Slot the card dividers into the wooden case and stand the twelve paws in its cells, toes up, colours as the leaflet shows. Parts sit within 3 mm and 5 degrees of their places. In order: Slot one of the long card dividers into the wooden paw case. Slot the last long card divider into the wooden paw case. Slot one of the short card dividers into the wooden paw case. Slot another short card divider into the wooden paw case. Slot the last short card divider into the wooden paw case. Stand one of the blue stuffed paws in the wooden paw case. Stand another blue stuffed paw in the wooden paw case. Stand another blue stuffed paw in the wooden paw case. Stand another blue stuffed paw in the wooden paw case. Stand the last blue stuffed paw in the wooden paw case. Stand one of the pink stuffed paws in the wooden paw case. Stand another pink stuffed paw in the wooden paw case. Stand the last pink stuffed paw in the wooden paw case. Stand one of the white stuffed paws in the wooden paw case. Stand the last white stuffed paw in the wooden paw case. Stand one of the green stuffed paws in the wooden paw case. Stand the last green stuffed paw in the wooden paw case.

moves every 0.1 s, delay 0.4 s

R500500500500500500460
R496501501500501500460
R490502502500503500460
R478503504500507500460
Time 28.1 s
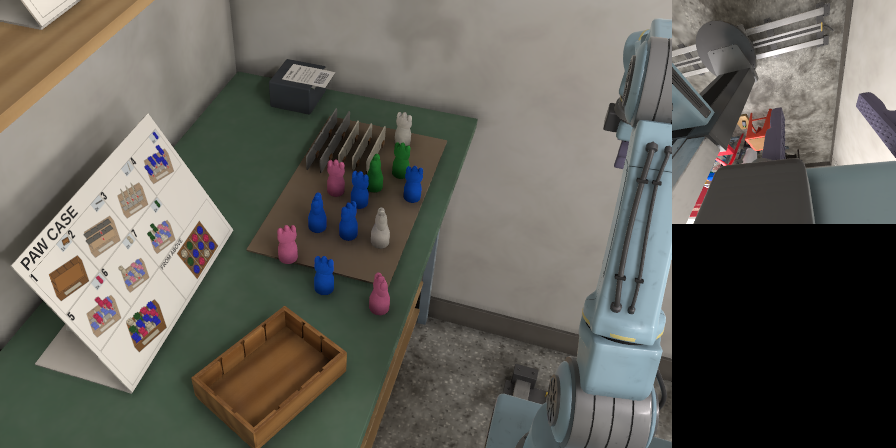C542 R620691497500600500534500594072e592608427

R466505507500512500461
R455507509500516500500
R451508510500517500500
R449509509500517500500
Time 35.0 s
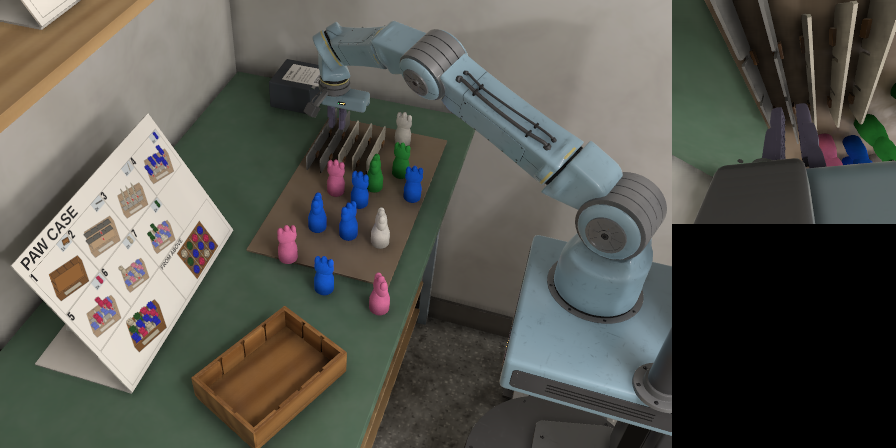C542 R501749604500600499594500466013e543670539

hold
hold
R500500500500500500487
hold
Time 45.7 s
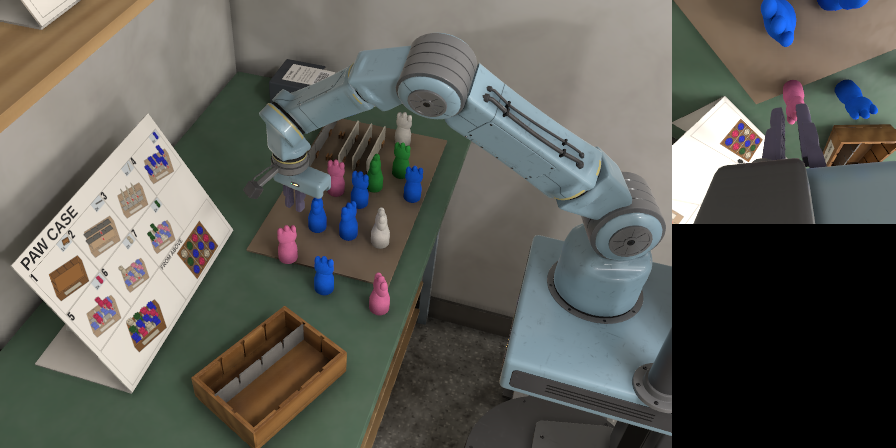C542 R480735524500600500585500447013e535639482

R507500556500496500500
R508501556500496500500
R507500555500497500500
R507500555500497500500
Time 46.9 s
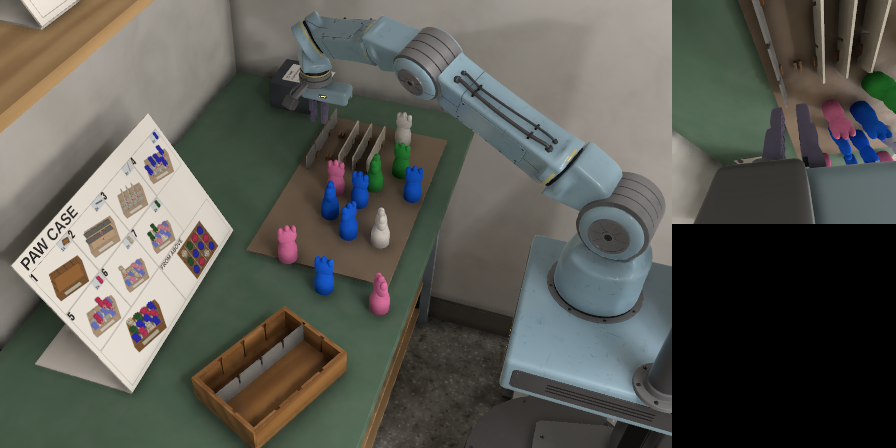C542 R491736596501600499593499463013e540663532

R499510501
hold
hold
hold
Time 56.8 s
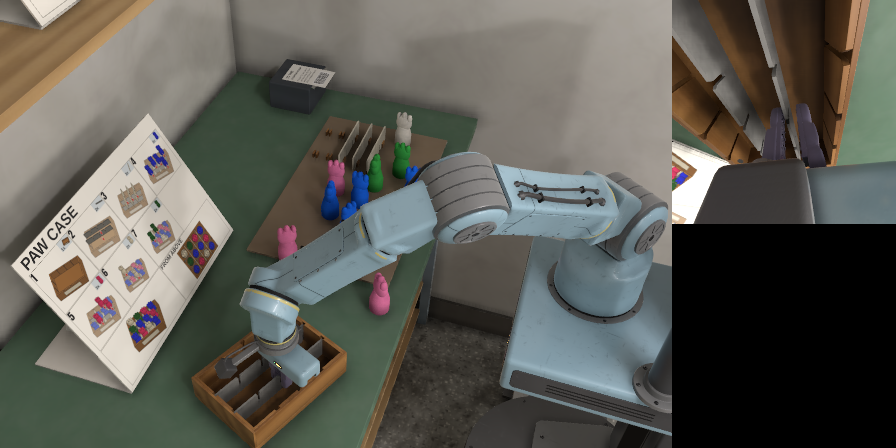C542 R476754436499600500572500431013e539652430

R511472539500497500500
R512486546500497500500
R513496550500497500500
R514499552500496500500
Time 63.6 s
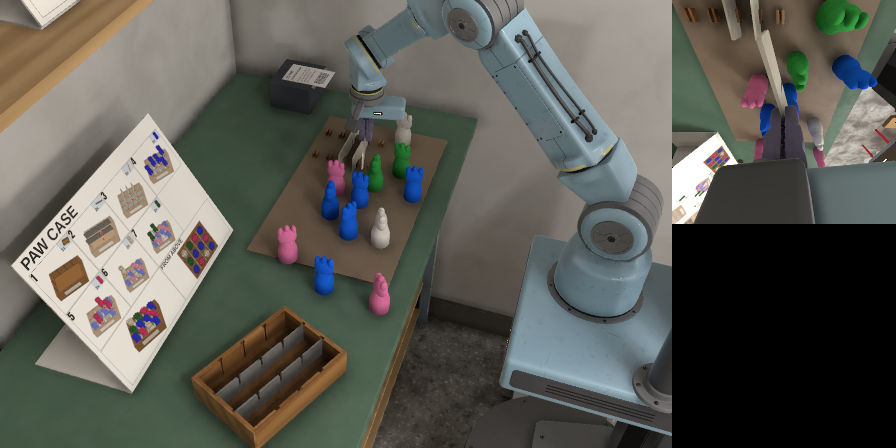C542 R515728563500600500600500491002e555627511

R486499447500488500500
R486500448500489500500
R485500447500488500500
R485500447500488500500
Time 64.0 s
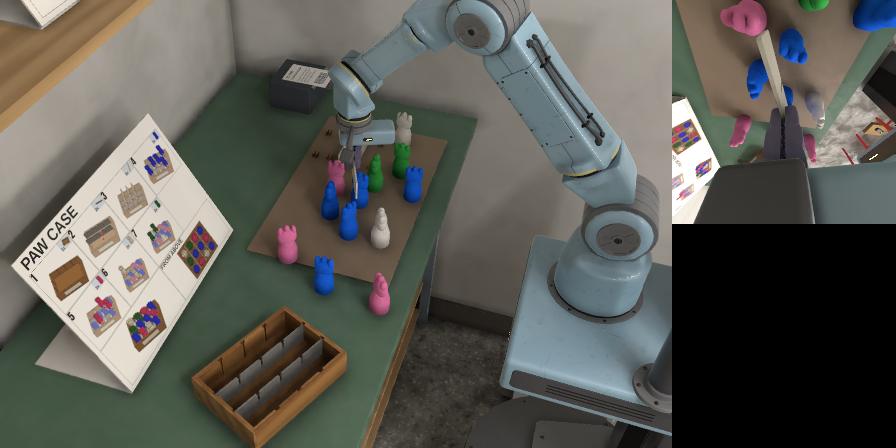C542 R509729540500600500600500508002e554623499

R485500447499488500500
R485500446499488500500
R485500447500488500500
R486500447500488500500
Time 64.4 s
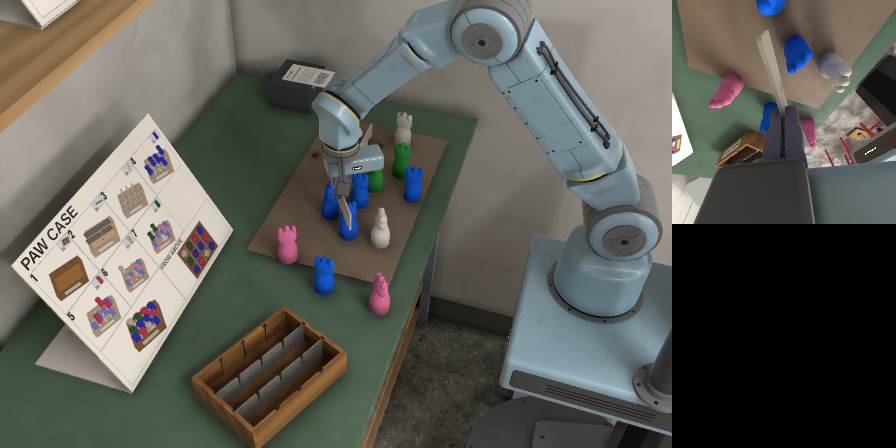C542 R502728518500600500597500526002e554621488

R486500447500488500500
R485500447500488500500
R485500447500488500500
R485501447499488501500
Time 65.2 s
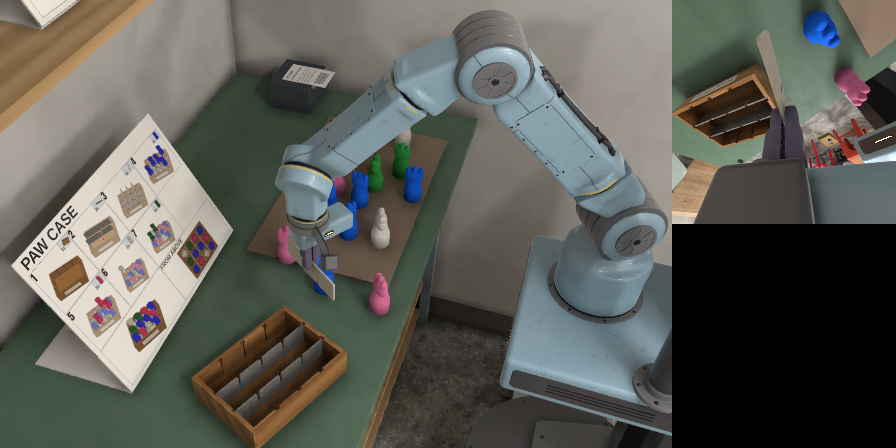C542 R488728472501600500581499559002e550624467

R497527489500497500500
R499519496
R500508499
hold
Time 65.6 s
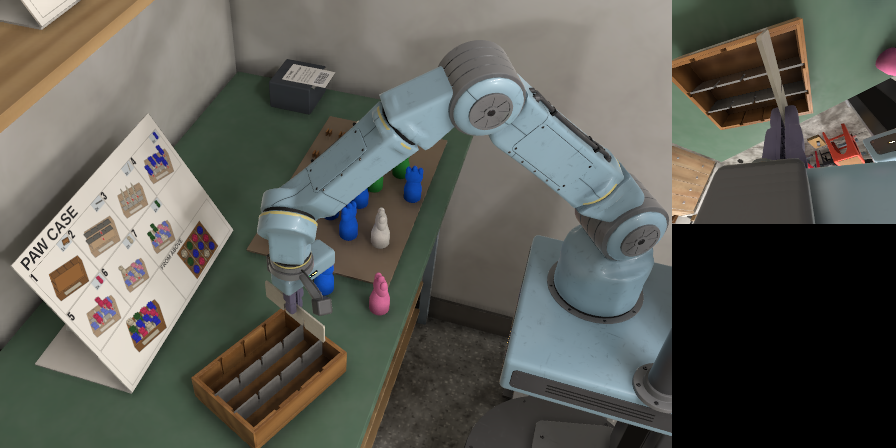C542 R482733451500600500571500571002e545630458

hold
hold
R500500501
R500502501
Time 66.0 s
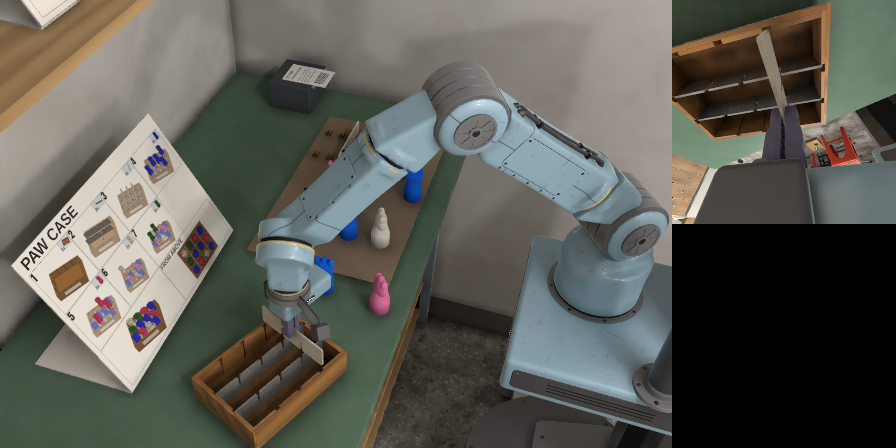C542 R481741448500600500569500572002e541635455

R499505500
R499506500
R499505500
R500505500
R500506500
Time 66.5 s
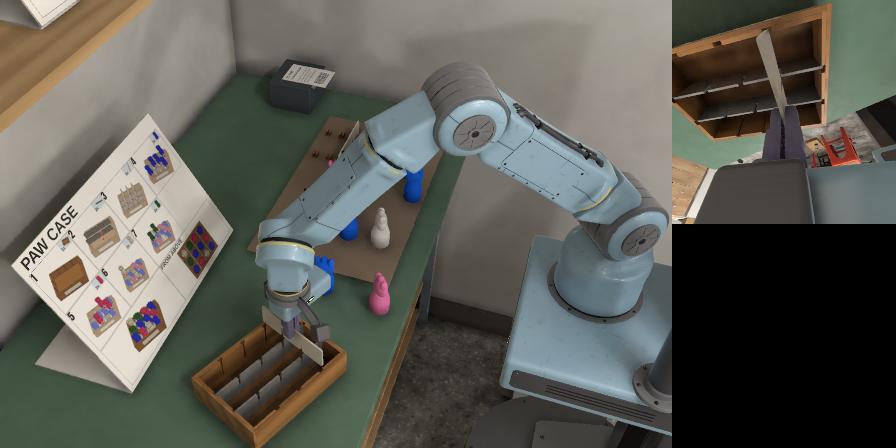C542 R481742448500600500569500572002e541635456

R500506500
R500506500
R500506500
R500506500
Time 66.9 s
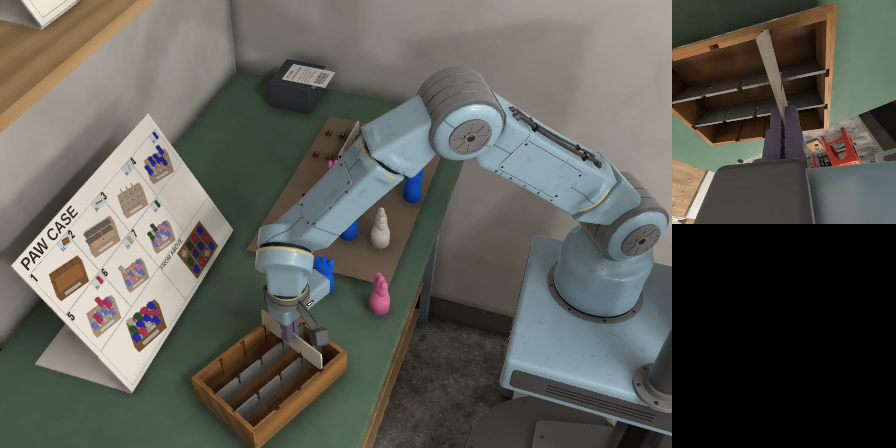C542 R481744448500600500569500572002e539637455

R500505500
R500505500
R500506500
R500506500
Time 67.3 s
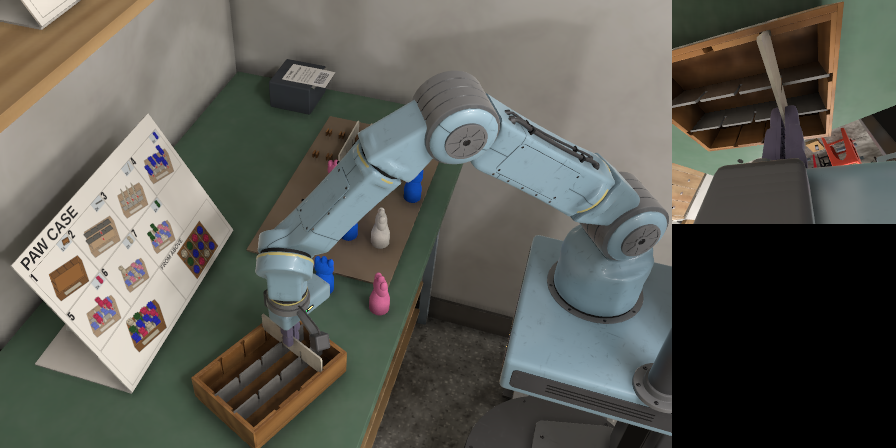C542 R481747448500600500569500572002e538638455

R500506500
R500505500
R500505500
R500506500
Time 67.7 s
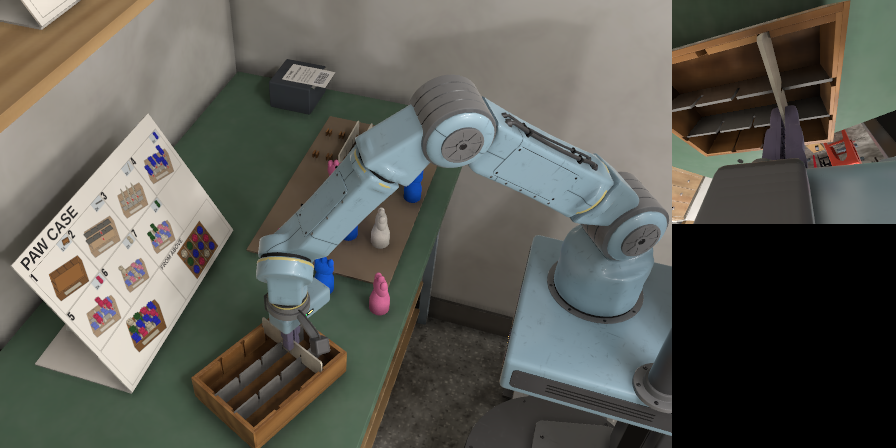C542 R481750448500600500569500572002e537639455

R500506500
R500505500
R500505500
R500506500
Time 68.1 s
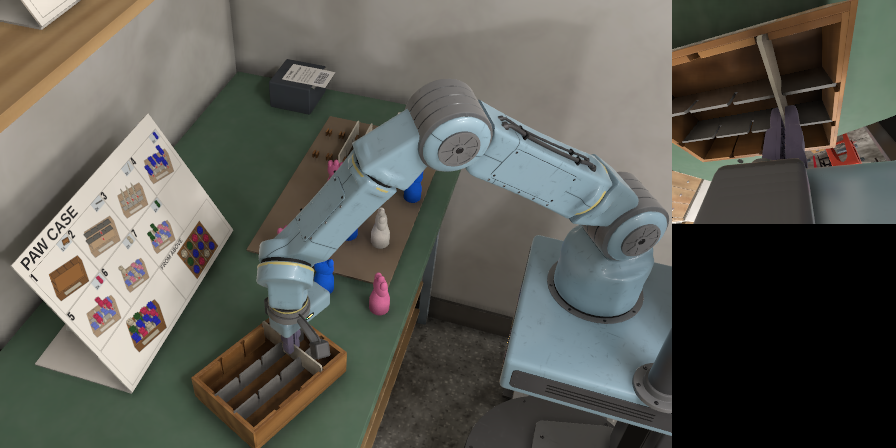C542 R481752448500600500569500572002e536641455

R500506500
R500504500
R500503500
hold
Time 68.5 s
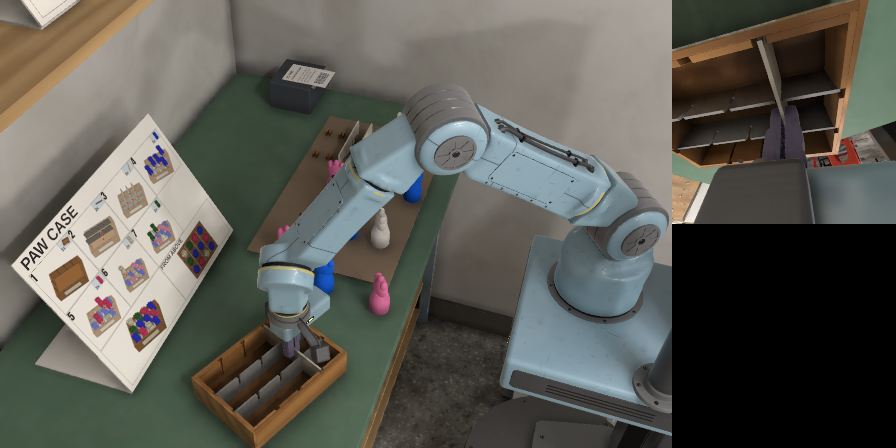C542 R481754448500600500569500572002e535642454

hold
R500500500
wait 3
R500500500500500500510
R500500500500500500507
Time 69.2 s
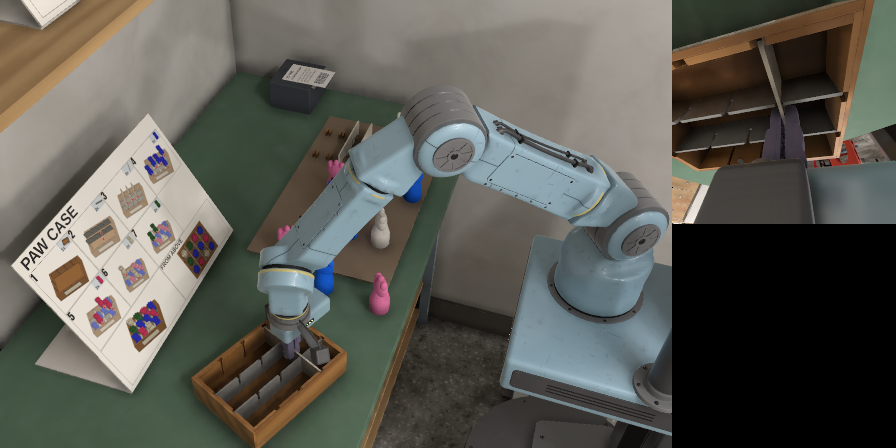C542 R481755448500600500569500572002e535643454

hold
hold
hold
R499501499
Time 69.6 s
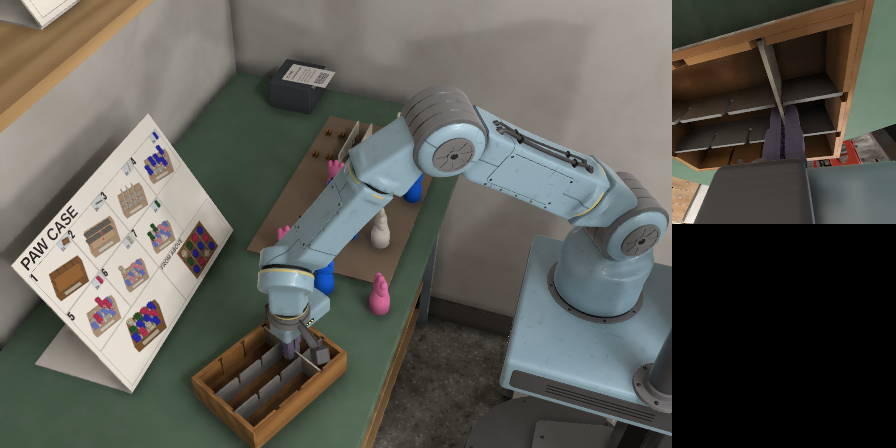C542 R481755448500600500569500572006e535643454

R499499498
R499492498
R500482501
R501470504500501500500
R503463512500503500500
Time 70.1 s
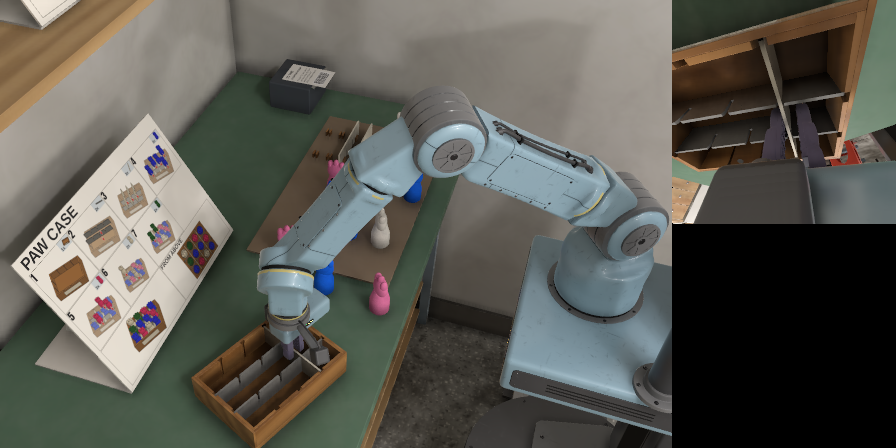C542 R480755448500600500569500572013e535643454

R505464525500505500500
R508472538500508500500
R510485547500510500500
R511495551500511500500
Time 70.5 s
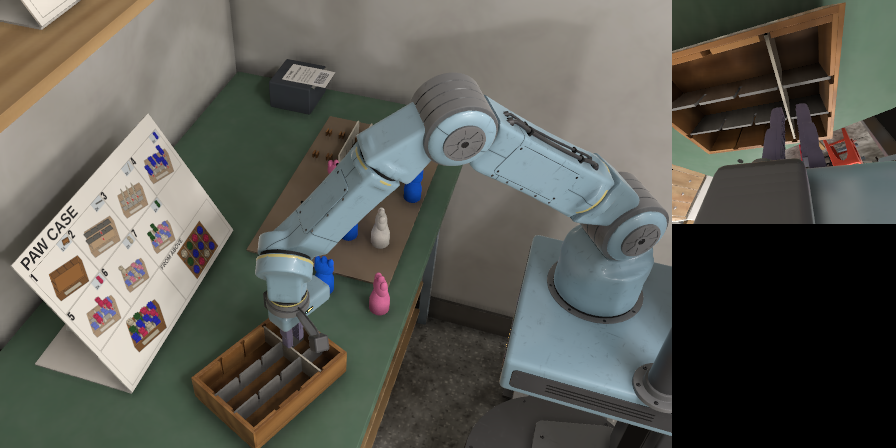C542 R481746449500600500570500572013e538639455

R510500551500511500500
R511500552500512500500
R512500552500512500500
R512501553500512499500
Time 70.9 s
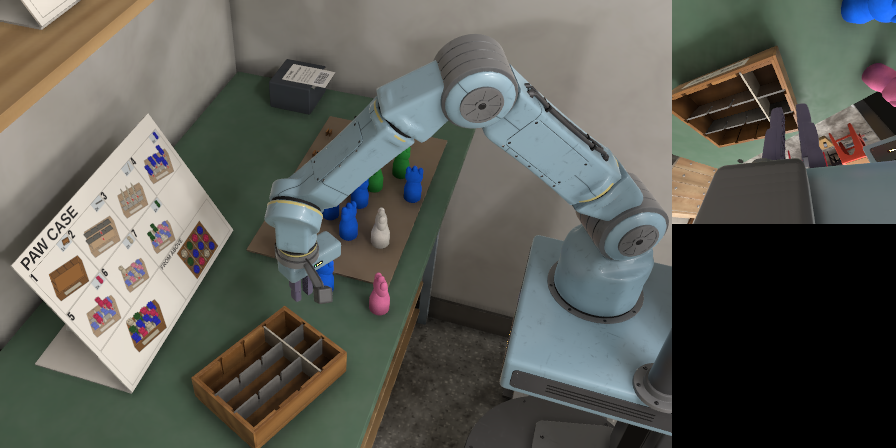C542 R485736466500600500578500562013e545629463

R511500552500511500500
R511500552500511500500
R511500553500512500500
R511500552500512500500
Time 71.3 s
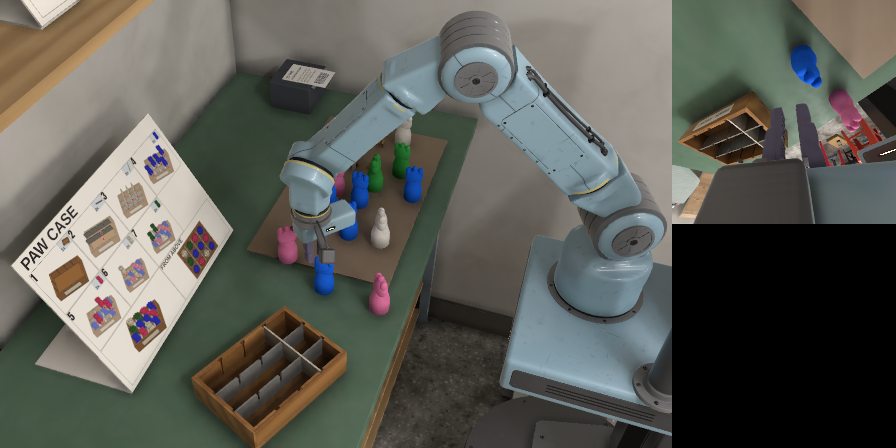C542 R490736489500600500588500547013e546627474

R511500552501511500500
R511500552501511500500
R511500553500512500500
R512500552500512500500
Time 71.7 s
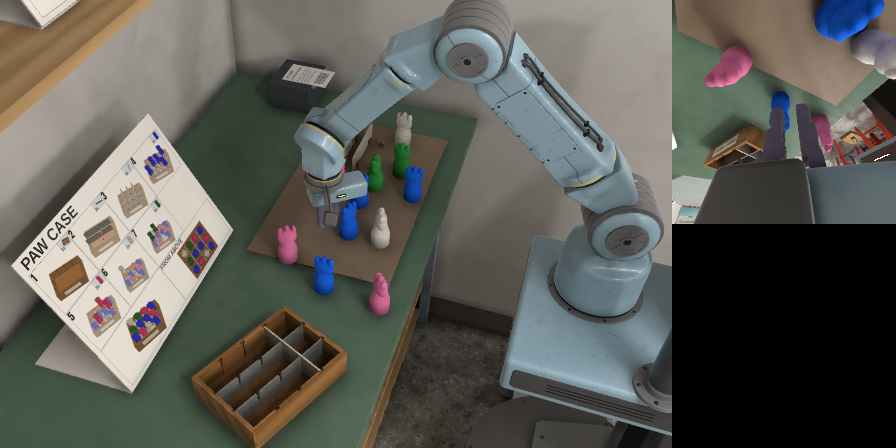C542 R496736511500600499595500531013e547626485

R512500552500511500500
R511500551500511500500
R511500553500512500500
R511500553500512500500
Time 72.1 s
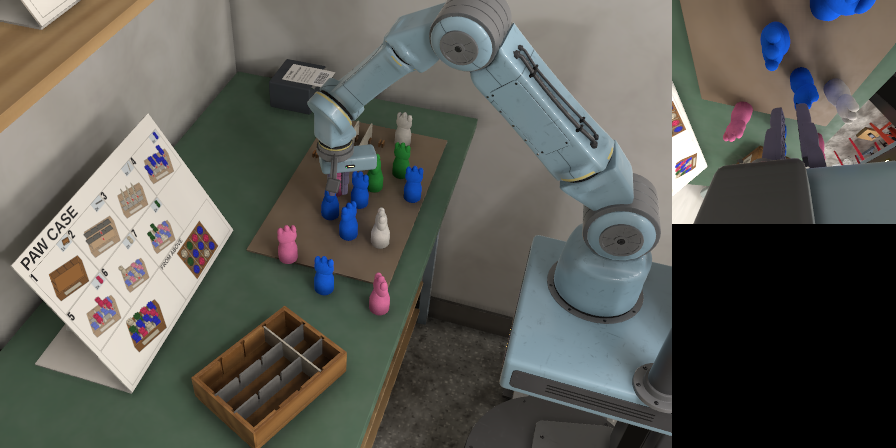C542 R501736534500600500599500514013e548628496

R512500552500511500500
R511500551500511500500
R511500551500512500500
R511501552500512500500
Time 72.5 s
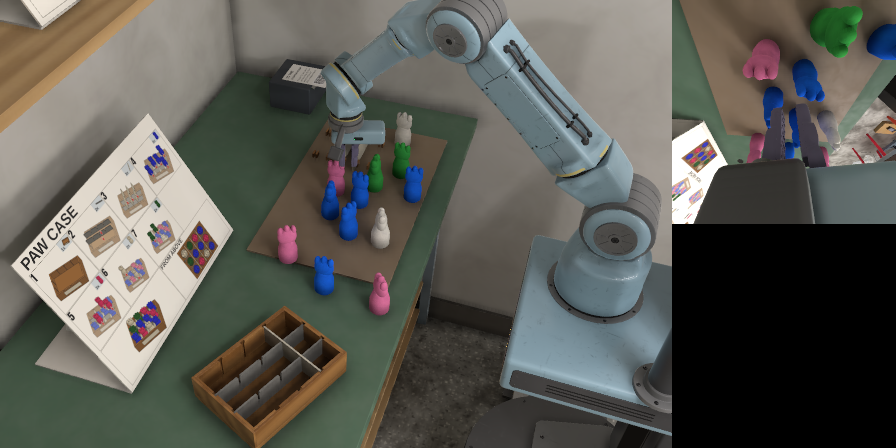C542 R506736557500600500600500496013e549632508

R511504551501511500500
R510511545501509500500
R507522533500507500500
R504528519500505500500
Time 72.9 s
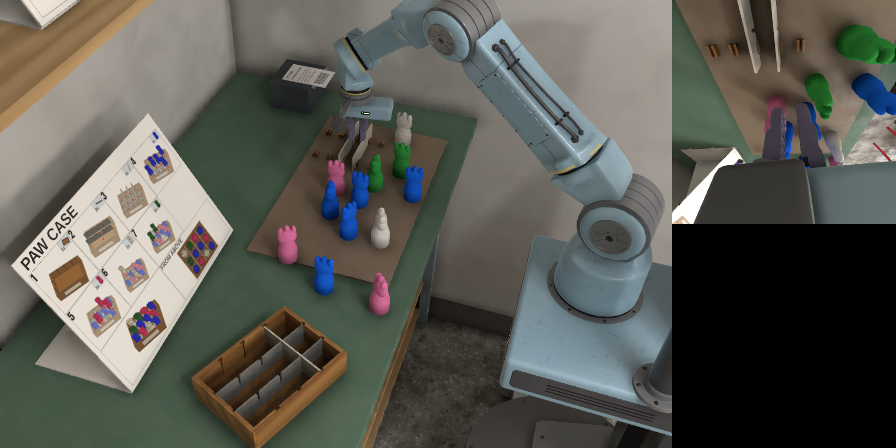C542 R512736580500600500598500479013e549638521

R501524509
R501515503
hold
R500501500
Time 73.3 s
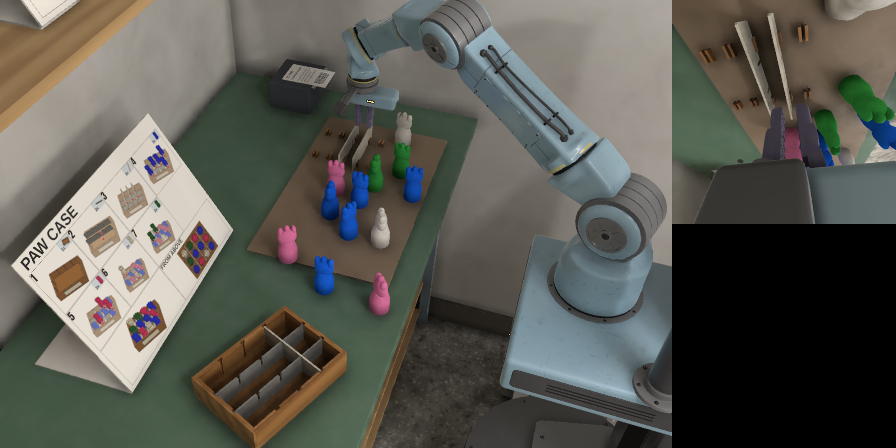C542 R516742597500600500594500467013e550649533

hold
hold
R499505499
R499511499
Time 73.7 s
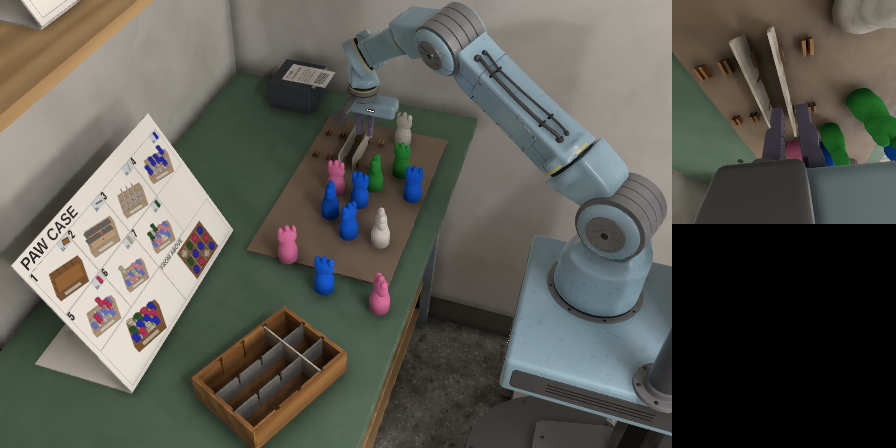C542 R517748598500600500594500466013e548654536

R500518500
R501520500
R502515500
R502507499500500501500
hold
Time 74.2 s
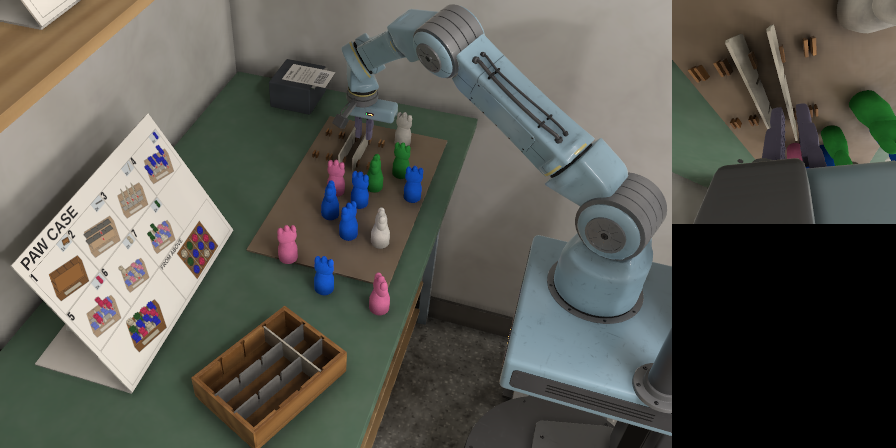C542 R516751598500600500594500466013e548655536

hold
hold
R500500500500500500487
hold
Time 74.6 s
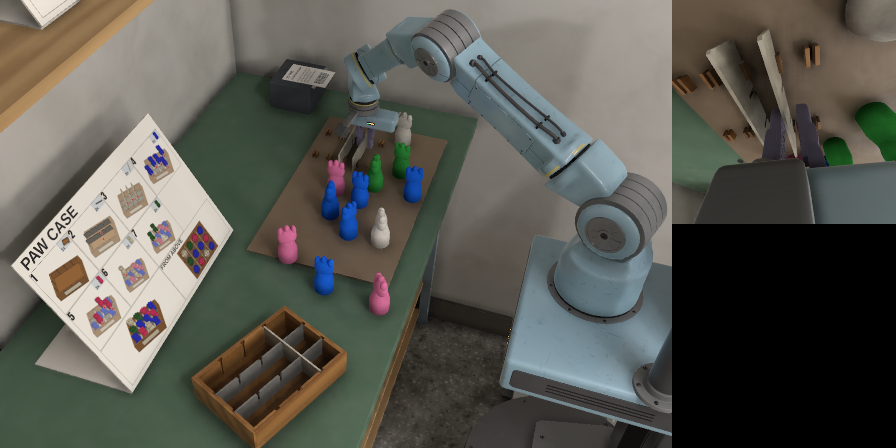C542 R517756598499600500594501465013e547658538

hold
hold
hold
hold
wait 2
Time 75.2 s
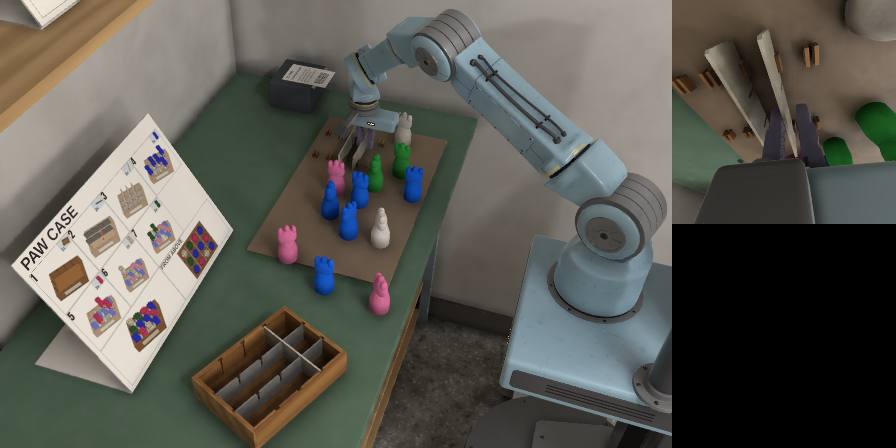C542 R517756598499600500594501465013e547658538

hold
hold
R500494500
R500485500
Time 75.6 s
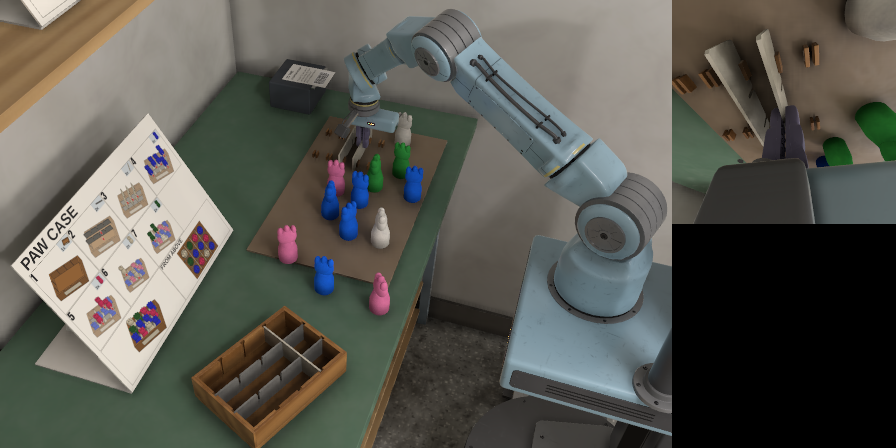C542 R517756598499600500594501465002e547658538

R500471498
R499460496
R497454488500497499500
R495455478500495499500
R491465466500493500500
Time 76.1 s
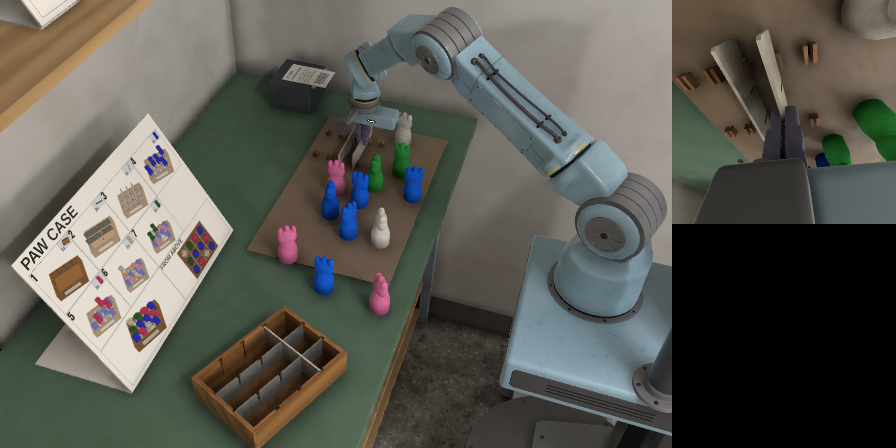C542 R517753598499600500594501465002e548656537

R488476456499491500500
R487488450499490500500
R487496447500489500500
R487500447500489500500
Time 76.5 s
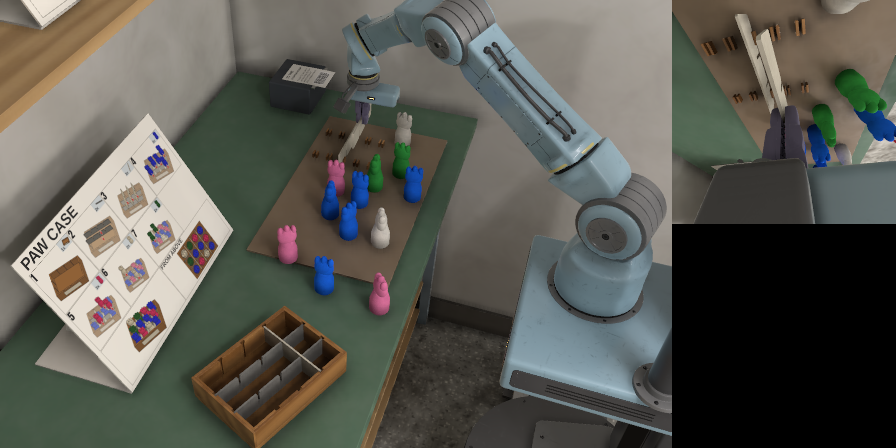C542 R516735592500600500595500469002e551644529

R486500448500489499500
R486500447500489500500
R486500447500489500500
R487500448499489500500
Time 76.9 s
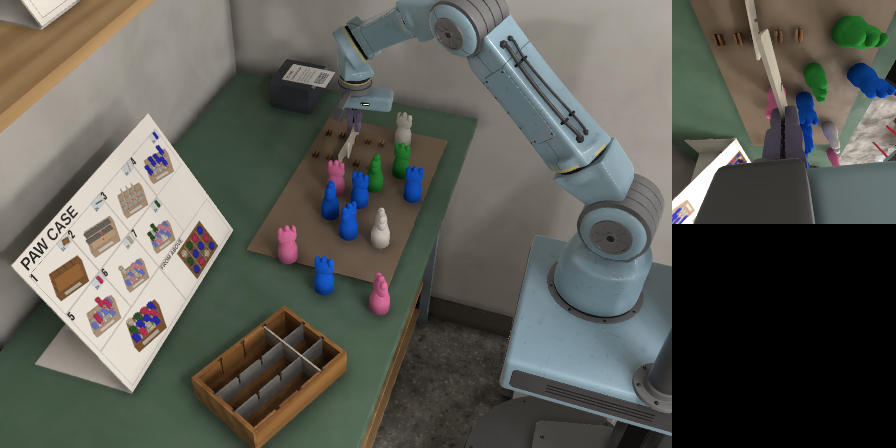C542 R510728571499600500599501484002e551633516

R486500448499489500500
R487500448500489500500
R487500448500489500500
R486500446500489500500
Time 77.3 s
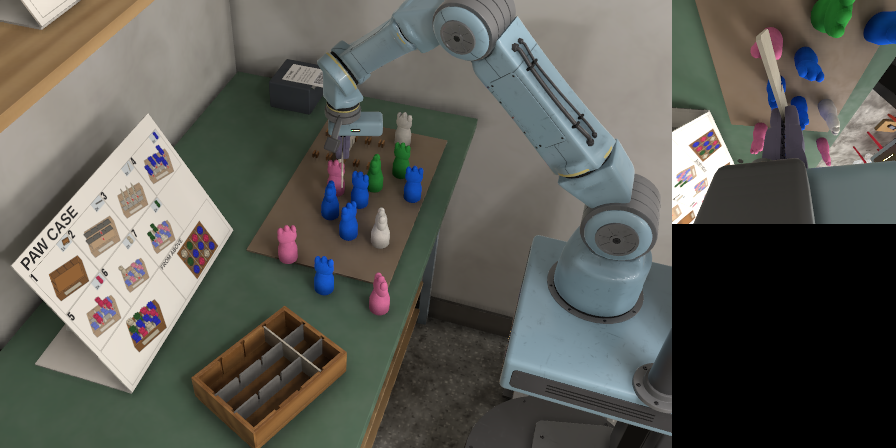C542 R503729549499600500600501500002e550628503

R486500447500489499500
R486500447500489500500
R486500447500489500500
R487500448499489500500
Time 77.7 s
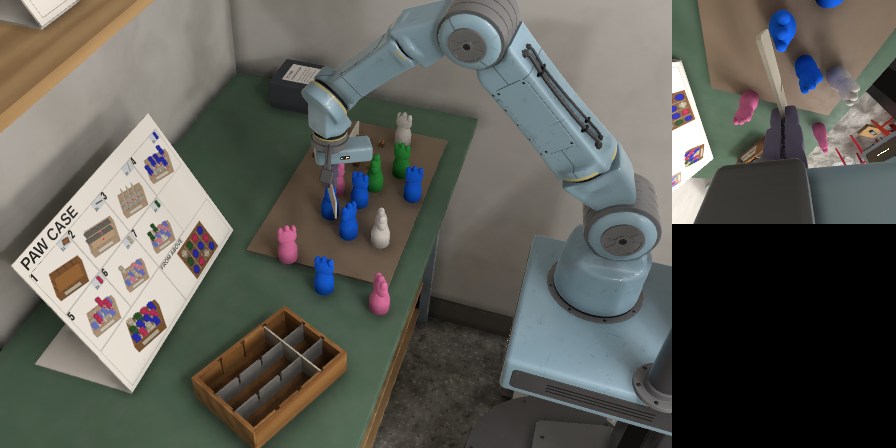C542 R497728526499600500598501517002e550625492

R486500447499489500500
R487500448500489500500
R487500448500489500500
R487500448500489500500
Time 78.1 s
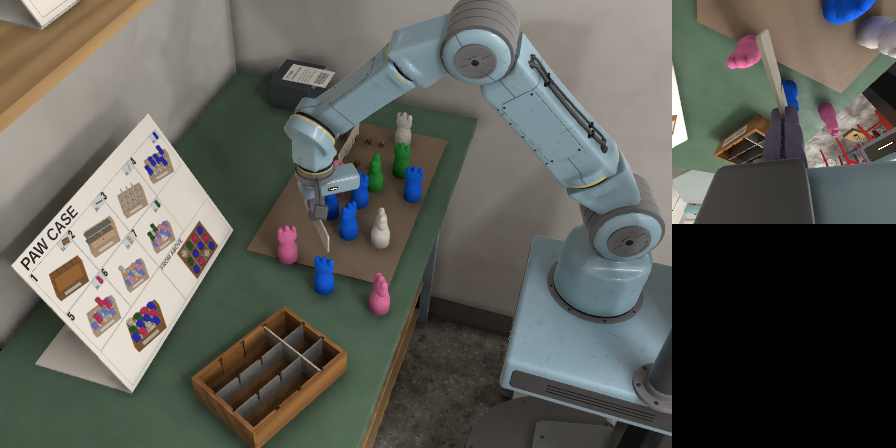C542 R490729503500600500594500534002e549624481

R486500448500489500500
R486500447500489500500
R487501447500489500500
R487503448500490501500
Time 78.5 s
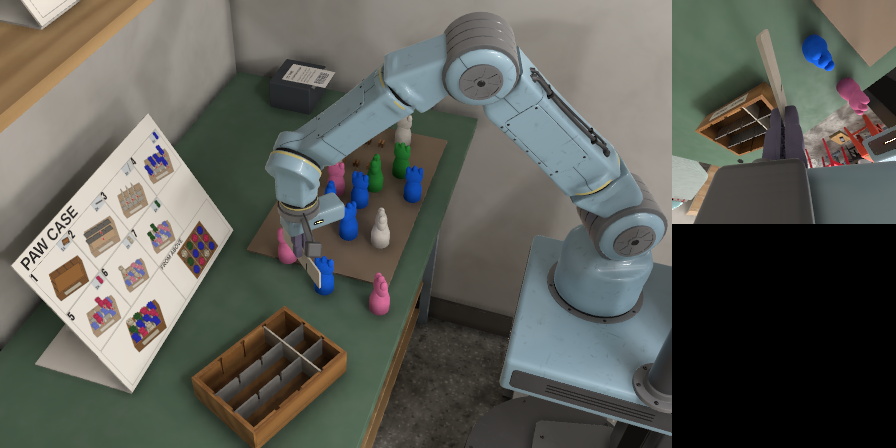C542 R484728480500600499587500549002e547626470

R487508451499490501500
R490520462499492500500
R494530475500495500500
R497528488500497500500
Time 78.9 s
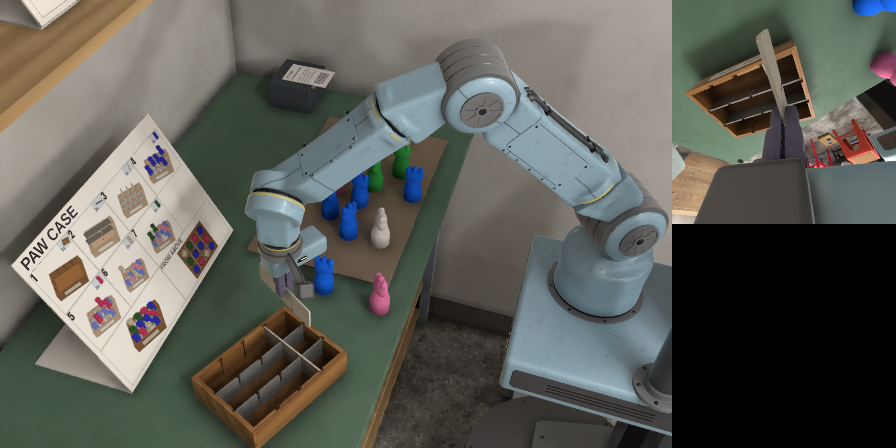C542 R477729457501600500578500563002e544630460

R499518496
R500509500
hold
R500500501
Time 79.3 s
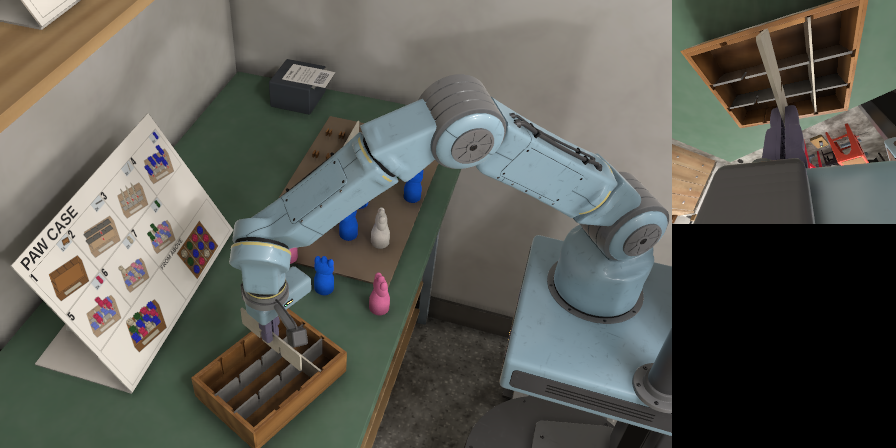C542 R473737440500600499570500572002e539639451

hold
hold
hold
R500501500
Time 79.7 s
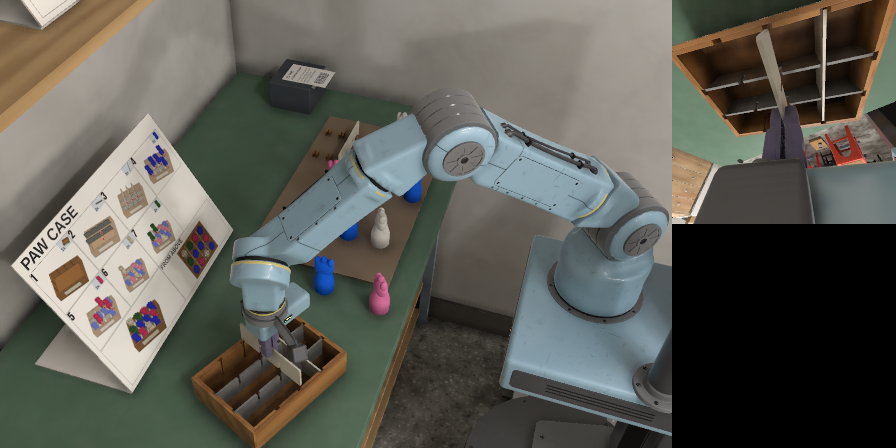C542 R472742439500600499569500572002e537642450

R499503500
R499505500501500500500
R499506500
R500506499
R500506500
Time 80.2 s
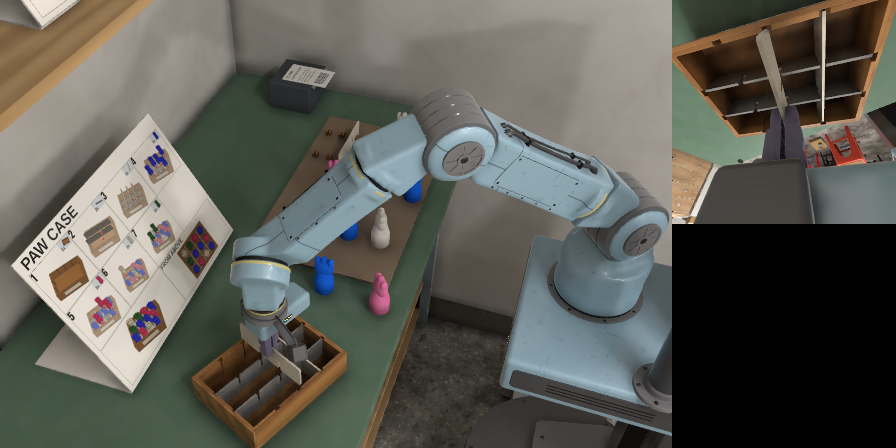C542 R472742439500600499569500572002e537642451

R500505500
R500505500
R500505500
R500506500
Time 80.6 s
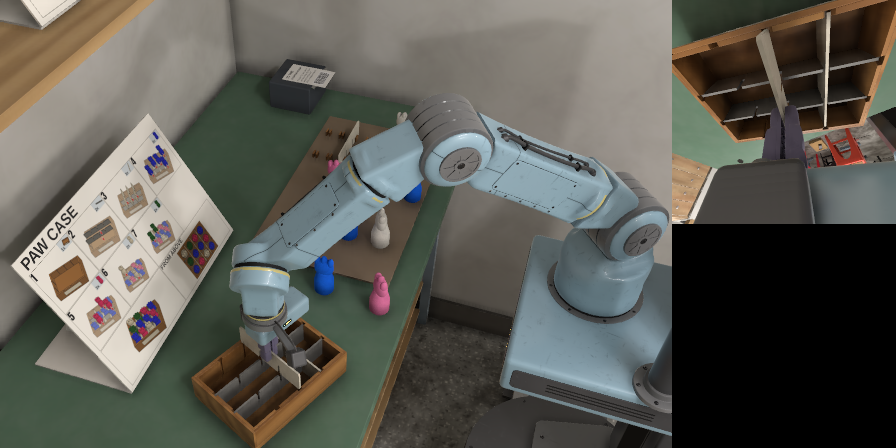C542 R472745439500600500569500572002e536643450

R500506500
R500506500
R500506500
R500505500
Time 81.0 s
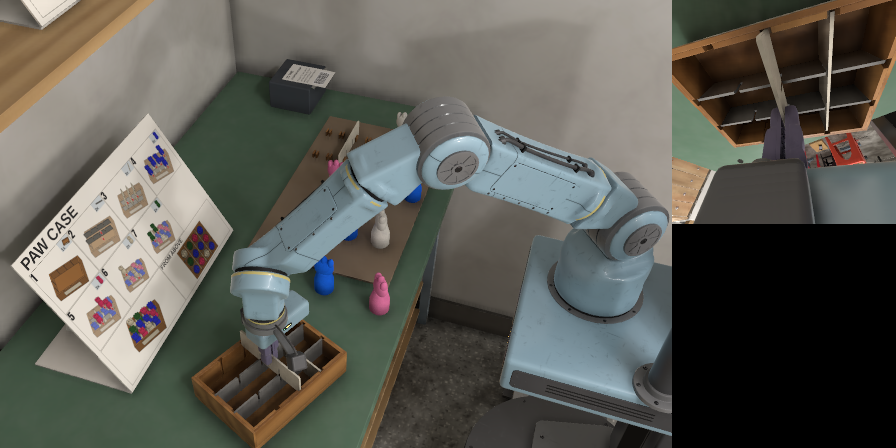C542 R472747439500600500569500572002e535644450

R500505500
R500506500
R500506500
R500505500
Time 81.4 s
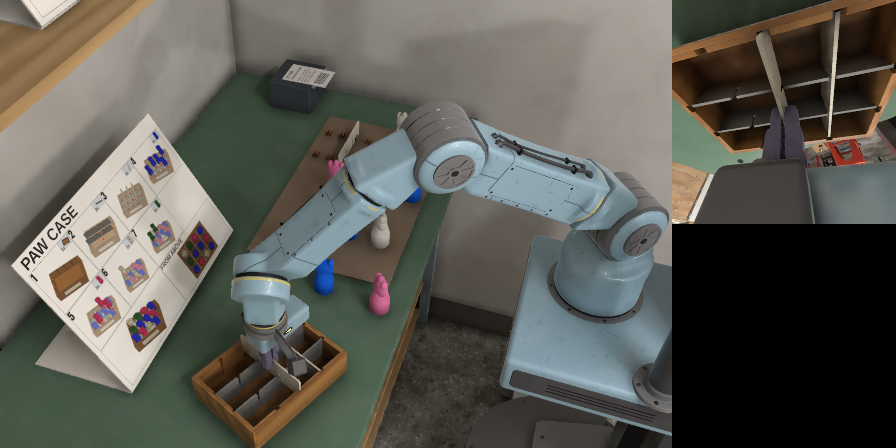C542 R472750439500600500569500572002e534646449

R500505500
R500506500
R500506500
R500506500
